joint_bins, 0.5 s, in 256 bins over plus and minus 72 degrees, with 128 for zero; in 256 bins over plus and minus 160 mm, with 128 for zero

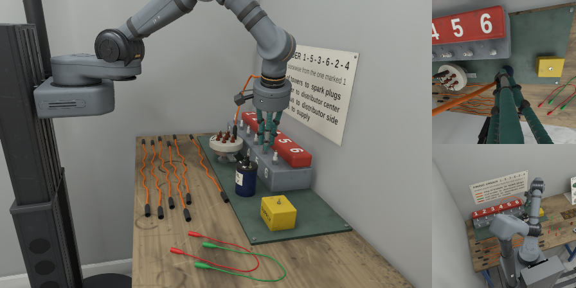R joints 35 -3 47 88 8 56 -97, 584 -243 191, 13 26 -96, 56 -82 -14, 20. Torso joints 929. Base. Camera 174 -991 515, 29 88 -37, 95 -31 3

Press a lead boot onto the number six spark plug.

129 126 147 100 142 149 115 20 128 128 128 128
